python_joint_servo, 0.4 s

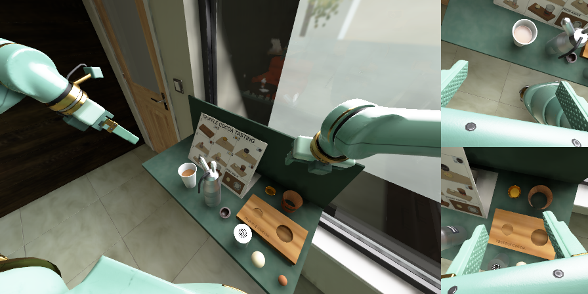R joints 110 38 -103 125 101 -94 -62, 440 -131 364, 47 1 -88, -1 -100 -1, 68. L joints -4 82 32 126 -123 109 -22, 367 392 427, 42 -16 -90, -35 -94 0, 110. Torso joints 494. Base. Head 15 42. Camera 106 20 679, 72 20 -67, 27 -96 0
right.servo_j([1.912, 0.663, -1.795, 2.174, 1.755, -1.641, -1.081])
right.gripper.move(0.068)
left.servo_j([-0.075, 1.428, 0.560, 2.199, -2.142, 1.909, -0.376])
left.gripper.move(0.110)
torso.move(0.494)
base.move(0.000, 0.000, 0.000)
head.move(0.270, 0.728)

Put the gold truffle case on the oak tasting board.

right.servo_j([1.916, 0.652, -1.796, 2.173, 1.759, -1.645, -1.071])
left.servo_j([-0.081, 1.415, 0.572, 2.194, -2.153, 1.924, -0.395])
base.move(0.017, -0.055, 0.062)
